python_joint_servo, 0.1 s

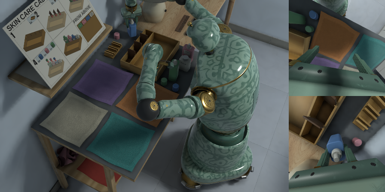R joints 128 37 -104 66 -113 113 -138, 672 -299 103, 0 1 -100, 79 62 1, 43. L joints 148 45 -93 126 163 -115 119, 406 162 187, 0 0 -100, 0 100 0, 110. Torso joints 123. Base. Camera 120 1198 1481, 18 -58 -79, -95 -31 1
right.servo_j([2.236, 0.648, -1.812, 1.149, -1.973, 1.971, -2.403])
right.gripper.move(0.043)
left.servo_j([2.578, 0.786, -1.621, 2.201, 2.841, -1.998, 2.084])
left.gripper.move(0.110)
torso.move(0.123)
base.move(0.000, 0.000, 0.000)

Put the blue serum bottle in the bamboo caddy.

right.servo_j([2.312, 0.616, -1.840, 1.089, -1.966, 2.051, -2.477])
right.gripper.move(0.037)
